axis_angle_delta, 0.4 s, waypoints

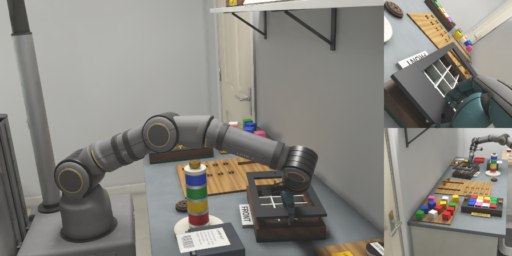R 577 -116 988, 10 7 -99, 18 98 9, 34, tips 13 16 104, 17 62 105, 3 62 106. Base. Camera 221 -982 1493, 13 95 -28, 99 -16 -7

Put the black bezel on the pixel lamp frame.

position: 0.1 0.2 -0.8; rotation: -0.49 0.87 0.00 0.5; gripper: 1.9; thumb: 0.3 2.9 -0.9; index: 0.0 -2.1 -0.6; middle: 0.0 -1.1 -0.3
base: 0.0 0.0 0.0
